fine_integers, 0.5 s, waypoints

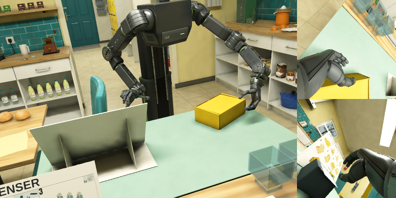R 150 -393 126, 42 -78 -46, 41 -29 87, 28, tips 13 19 105, 20 60 105, 5 59 105, -8 33 56, -18 33 50. L 561 25 110, -30 -91 -29, -64 -3 76, 45, tips 13 -10 104, 17 -68 105, 4 -68 105, -11 -68 102, -23 -70 92. Base. Camera 1196 -939 636, -77 51 -39, 58 80 -11
15037,-39346,12577,19217,7217,1703,2794,1276,1908,10460,1967,5979,10513,537,5945,10489,-837,3345,5564,-1786,3291,5016,56117,2451,11049,16543,-8658,2277,4476,1277,-1048,10422,1749,-6794,10516,370,-6773,10529,-1089,-6835,10219,-2298,-7020,9159,0,0,0

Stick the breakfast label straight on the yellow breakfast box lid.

15809,-42009,8571,19236,7029,1566,2774,1286,1884,10462,1966,5986,10511,534,5902,10520,-844,3354,5488,-1717,3290,5026,56106,2479,11044,16532,-8654,2279,4488,1297,-1074,10422,1745,-6731,10518,371,-6786,10529,-1091,-6817,10217,-2317,-7093,9164,10,-10,-2
